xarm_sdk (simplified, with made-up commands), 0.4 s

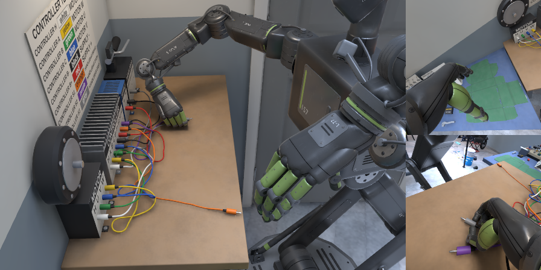R 361 -374 859, -35 -5 -93, -17 99 1, 3, tips 17 33 106, 18 59 108, 7 43 74, -10 40 66, -21 39 59. L 329 333 1232, 0 0 -100, -100 0 0, 96, tips 15 12 123, 21 -106 124, 4 -106 125, -13 -107 122, -28 -104 102. Base. Camera 548 653 1634, -19 -76 -63, -97 26 -2
right.set_servo_cartesian([360.8, -373.7, 858.8, 179.7, -20.8, -170.4])
right.set_gripper_position(30)
right.move_thumb(17.0, 32.7, 106.5)
right.move_index(18.1, 58.9, 108.2)
right.move_middle(6.6, 43.3, 74.2)
right.move_ring(-10.0, 39.8, 66.2)
right.move_little(-21.0, 39.4, 59.5)
left.set_servo_cartesian([329.0, 332.9, 1232.4, 179.9, -0.1, -90.0])
left.set_gripper_position(850)
left.move_thumb(15.0, 12.0, 123.1)
left.move_index(21.1, -105.7, 124.2)
left.move_middle(4.0, -106.2, 125.3)
left.move_ring(-12.5, -106.9, 121.5)
left.move_little(-28.2, -104.4, 102.2)
base.move(0.0, 0.0, 0.0)

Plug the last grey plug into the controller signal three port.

right.set_servo_cartesian([360.9, -373.4, 856.8, 179.8, -20.9, -170.9])
right.set_gripper_position(0)
right.move_thumb(18.9, 44.4, 100.1)
right.move_index(20.4, 47.6, 101.7)
right.move_middle(6.6, 43.3, 69.3)
right.move_ring(-9.9, 40.1, 61.4)
right.move_little(-20.2, 39.5, 55.3)
left.set_servo_cartesian([329.3, 333.0, 1232.2, 180.0, -0.2, -90.0])
left.move_thumb(15.0, 11.9, 123.1)
base.move(0.1, 0.0, 0.0)
